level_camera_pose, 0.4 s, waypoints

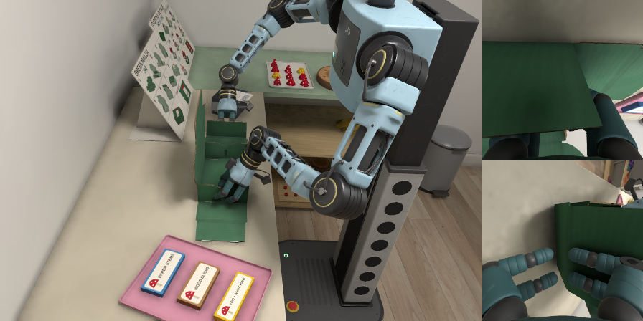R -17 735 1112, -1 70 -72, 0 -72 -70, 17, tips 19 -18 107, 19 15 106, -19 15 106, -19 -14 106. L -15 773 854, -50 86 -10, 5 -9 -99, 0, tips 19 6 128, 19 -7 127, -19 -5 130, -19 8 130. Base. Camera 1558, 3 60 80, 100 -5 0
R496684528499570428500428430017t500500500i500500500m500500500r500500500 L496693464450586490505491401000t500500500i500500500m500500500r500500500 B500500500

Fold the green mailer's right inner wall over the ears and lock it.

R496684515499573432500432427035t500493502i500517505m500513505r500489503 L496695463449586490505491401000t500483491i500522488m500529480r500471480
